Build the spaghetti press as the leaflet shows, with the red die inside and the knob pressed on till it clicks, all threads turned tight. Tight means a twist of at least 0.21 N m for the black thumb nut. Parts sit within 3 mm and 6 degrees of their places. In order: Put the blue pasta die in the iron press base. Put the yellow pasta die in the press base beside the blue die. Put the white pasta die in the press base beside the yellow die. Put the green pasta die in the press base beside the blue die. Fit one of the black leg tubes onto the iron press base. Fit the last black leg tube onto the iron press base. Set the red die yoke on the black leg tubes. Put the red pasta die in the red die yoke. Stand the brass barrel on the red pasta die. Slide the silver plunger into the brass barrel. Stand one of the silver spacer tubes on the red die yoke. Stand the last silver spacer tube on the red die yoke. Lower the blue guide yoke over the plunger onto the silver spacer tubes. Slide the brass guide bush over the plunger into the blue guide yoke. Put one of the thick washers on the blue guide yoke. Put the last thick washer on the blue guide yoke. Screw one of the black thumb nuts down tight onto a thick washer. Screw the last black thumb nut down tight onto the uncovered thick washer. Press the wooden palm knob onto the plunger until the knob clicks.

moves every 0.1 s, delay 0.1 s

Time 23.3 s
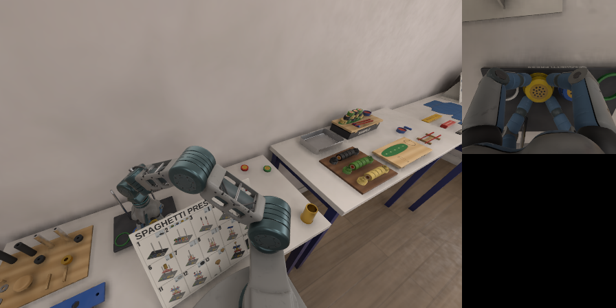C540 R417681347500600500405500532042t500469657i530500657m500530657r470500657e477580329

Rt500503499i495500498m500495498r505500498
Rt500499500i501500500m500501500r499500500
Rt500497500i503500500m500503500r497500500
Rt500495500i504500500m500505500r495500500
hold
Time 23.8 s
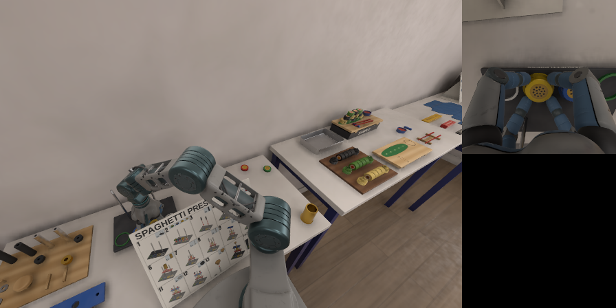C540 R417681347500600500405500532048t500466657i534500657m500533657r467500657e477580329

Rt500498500
Ri502500500r498500500
Rt500499500m500501500
Rm500501500r499500500
Ri501500500r499500500
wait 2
R502487500500504500500t500497500i503500500m500503500r497500500
R506475500500509500500
R515469502500514500500
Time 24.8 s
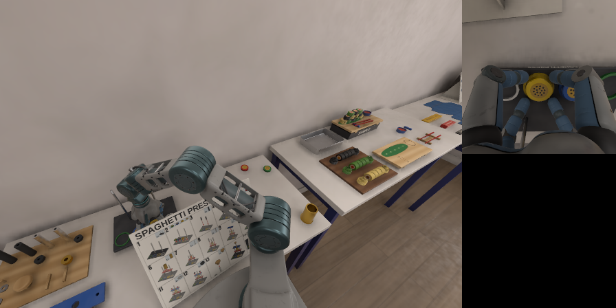C540 R418678347500600500407500535058t500461657i538500658m500538657r461500658e480577329

R524471504500517500500
R533476506500519500500
R537483507500519500500
R538490512500518499500
R537496518499518499500
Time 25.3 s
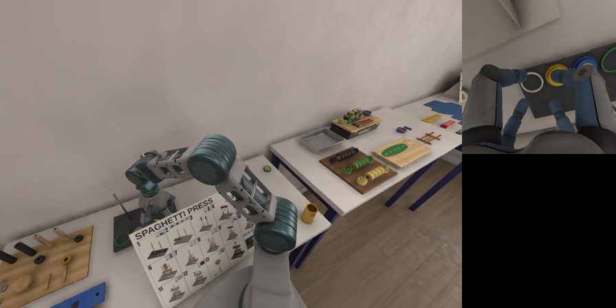C540 R433666350499600501422499563061t500460657i540500658m500540658r460500658e495568328

R536500522499519500500e527496506
R534503525500519500500e525499506
R533505526500518499500
R531507526500518499500
R532509525500519500500
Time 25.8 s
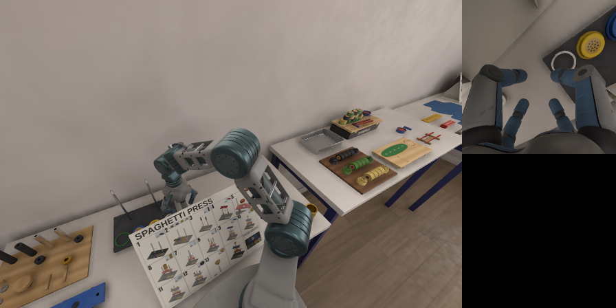C540 R451667362500600500448500585061t500460657i540500658m500540658r460500658e507567332

R535510523500519500500
R536512519500518500500
R536513515500518500500
R537515510500518500500
R535516507500518500500
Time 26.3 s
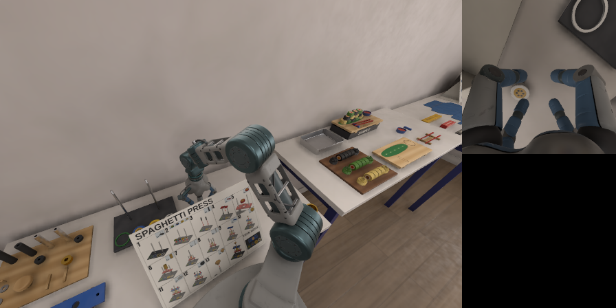C540 R470673372500600500480500598061t500460657i540500658m500540658r460500658e516567335

R528517504500515500500
R520515503500511500500
R511509502500506500500
hold
hold
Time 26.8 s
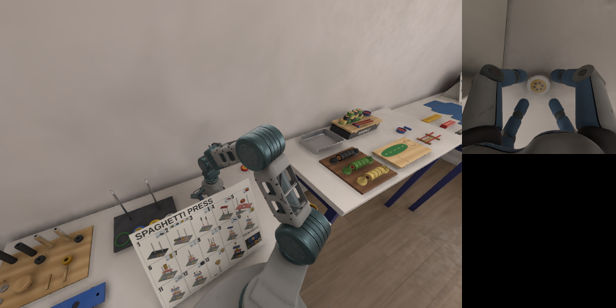C540 R481680374500600500501500600061t500460657i540500658m500540658r460500658e520568336

hold
R500507500
R501513501t500504500i495500500m500495500r505500500
R502515501
R501511501t500504500i495500500m500495500r505500500
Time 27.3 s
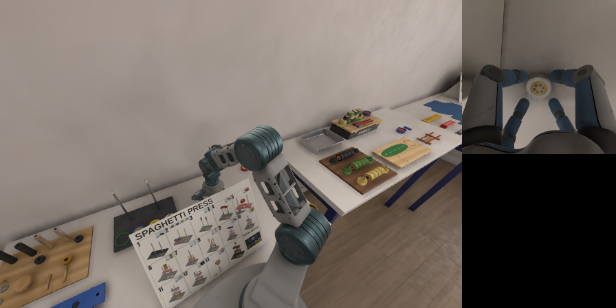C540 R481684375500600500500500600055t500463657i537500658m500537657r463500658e518569338

R500507499t500504500i495500500m500495500r505500500
Rt500504500i495500500m500495500r505500500
R500500500t500504500i495500500m500495500r505500500
Rt500504500i495500500m500495500r505500500
Rt500499500i498500499m500498499r502500499
Rt500504498i491500496m500491496r509500496
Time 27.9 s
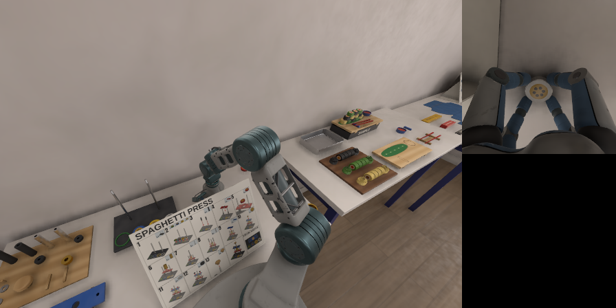C540 R481686375500600500500500600045t500468658i531500658m500532658r468500658e518570339

Rt500510496i484500493m500484493r517500493
R498495500500498500500t500513495i479500491m500480491r521500491
R494486500500493500500
R488481500500488500500t500511496e502497493
R482480499500485500500
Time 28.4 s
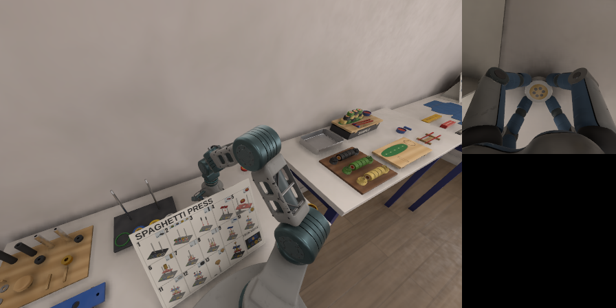C540 R479681375500600500491500600042t500469656i530500657m500530657r469500657e518569337

R477481497500483500500
R473484496500481500500
R473488493500481500500
R473491491500482500500
R473493489500482500500
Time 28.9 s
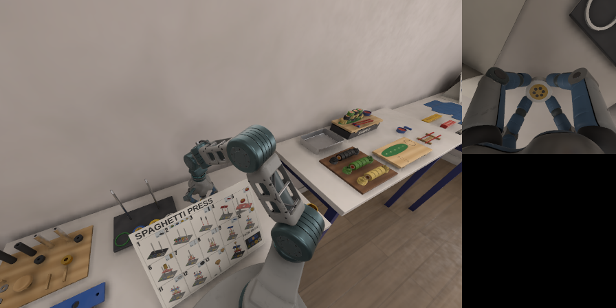C540 R465674372500600500459500591042t500469656i530500657m500530657r469500657e513568335

R473496487500482500500
R473497486500482500500
R473498486500482500500
R473499486500482500500
R473500486500482500500
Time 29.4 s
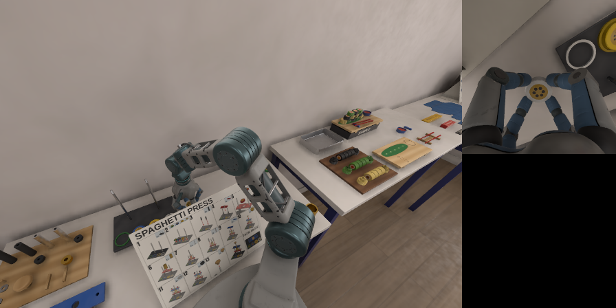C540 R451672365500600500431500572042t500469656i530500657m500530657r469500657e504569333

R473500486500482500500
R474501486500482500500
R474503486500481501500
R474506485500482501500
R477509487500483500500
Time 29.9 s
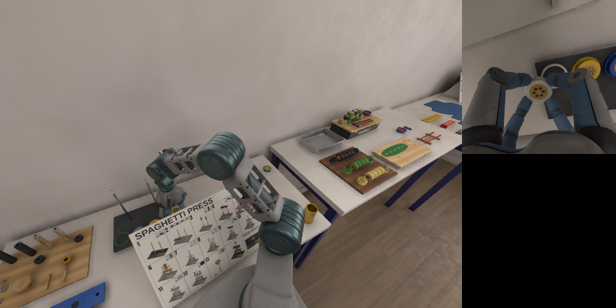C540 R437674357500600500411500545042t500469656i530500657m500530657r469500657e494572332

R483513491500486500500e486513499
R491513495500491500500e491512500
R498507498500496501500e495504501
Re500499500
hold
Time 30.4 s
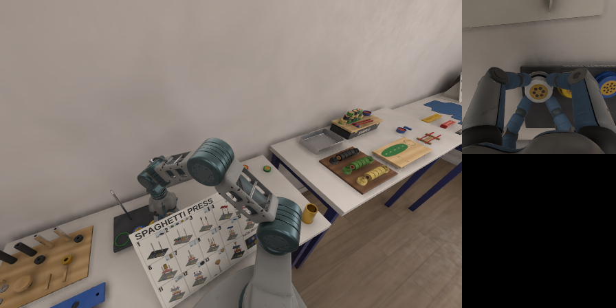C540 R432678355500600500405500532042t500469656i530500657m500530657r469500657e489575332

R500499500500500500500
hold
hold
R500501500
R500503500
R500504500
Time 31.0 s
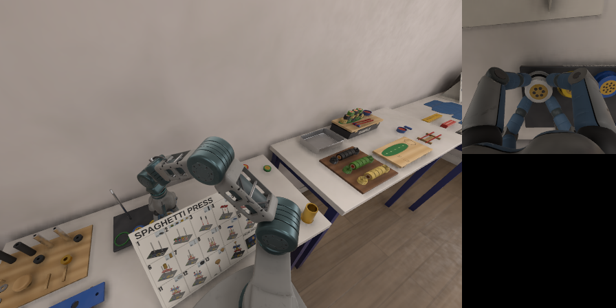C540 R432678355500600500405500532042t500469656i530500657m500530657r469500657e489575332

R500505500
R500505500
R500505500
hold
hold
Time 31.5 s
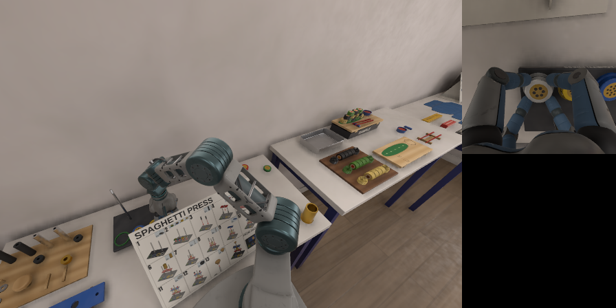C540 R432681355500600500405500532042t500469656i530500657m500530657r469500657e488576332

hold
R500501500t500506498i490500496m500490496r510500496
Rt500499500i499500500m500500501r500500501
Rt500498500i502500500m500502500r498500500
Rt500496500i504500500m500504500r496500500
hold
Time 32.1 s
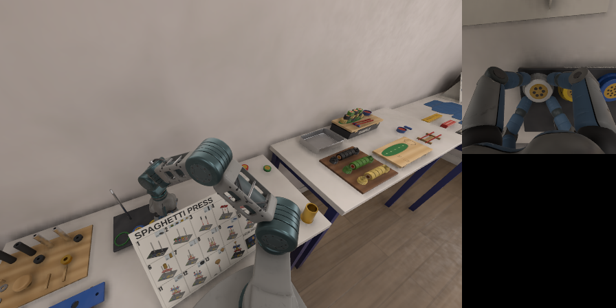C540 R432681355500600500405500532047t500466657i533500657m500533657r467500657e488576332

Rt500499500r497500500
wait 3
Rt500499500i502500500m500502500r499500500
Rt500498500
Rt500498501i502500500m500502500r499500500
Rr499500500
R501497500t500496500i503500500m500503500r496500500
R503487502t500497500i503500500m500503500
R507476504
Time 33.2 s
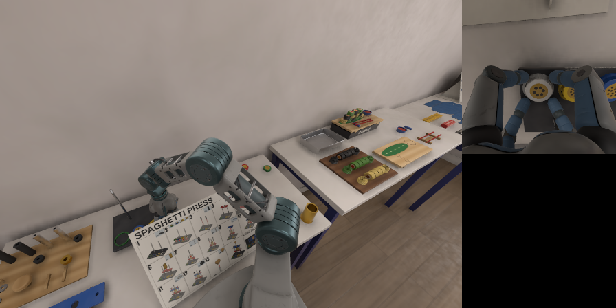C540 R432680355500600500405500532058t500461657i538500657m500538657r462500657e489575332

R519471511r499500500
R530472518
R539476524
R543482526
R545487528
